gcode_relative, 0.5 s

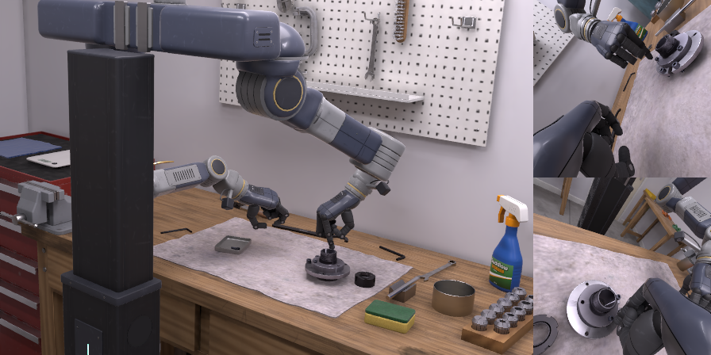R 491 -124 73, 0 0 -100, -78 62 0, 0, tips 21 44 80, 17 48 125, 6 44 74, -10 40 66, -22 39 60. L 496 71 71, 42 1 -91, -61 74 -27, 8, tips 17 -30 106, 18 -64 108, 7 -43 74, -10 -40 66, -21 -39 60. Base. Camera -932 -956 677, 78 57 -26, 60 -80 4

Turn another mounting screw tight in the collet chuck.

T1 G91 G1 X-0.6 Y-1.1 Z-3.7 A0.0 B0.0 C0.4 S0.0
T2 G91 G1 X-0.4 Y-0.5 Z0.2 A0.0 B0.0 C0.0 S8.6
